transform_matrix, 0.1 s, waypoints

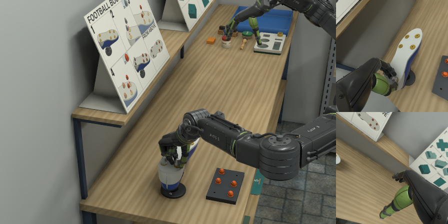R 469 -213 361, 0 0 -100, 100 0 0, 96, tips 15 -12 123, 21 106 124, 4 106 125, -13 107 122, -28 104 102. L 516 302 143, 0 1 -100, -87 49 1, 18, tips 15 -30 124, 24 -63 126, 6 -62 125, -10 -43 56, -22 -42 51. Base. Camera 21 1531 1074, 34 -80 -49, -92 -39 0
right matrix: 0.000 1.000 -0.002 0.469 1.000 0.000 0.000 -0.213 0.000 -0.002 -1.000 0.361; gripper: 0.096; thumb: 0.015 -0.012 0.123; index: 0.021 0.106 0.124; middle: 0.004 0.106 0.125; ring: -0.013 0.107 0.122; little: -0.028 0.104 0.102
left matrix: -0.488 -0.873 -0.003 0.516 -0.873 0.488 0.007 0.302 -0.005 0.006 -1.000 0.143; gripper: 0.018; thumb: 0.015 -0.030 0.124; index: 0.024 -0.063 0.126; middle: 0.006 -0.062 0.125; ring: -0.010 -0.043 0.056; little: -0.022 -0.042 0.051
base: 0.000 0.000 0.000

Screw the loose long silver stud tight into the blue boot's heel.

right matrix: 0.000 1.000 0.000 0.468 1.000 0.000 0.001 -0.213 0.001 0.000 -1.000 0.361
left matrix: -0.023 -1.000 -0.001 0.517 -1.000 0.023 0.006 0.301 -0.006 0.001 -1.000 0.144; thumb: 0.014 -0.030 0.124; middle: 0.007 -0.063 0.125; ring: -0.010 -0.041 0.063; little: -0.021 -0.040 0.056
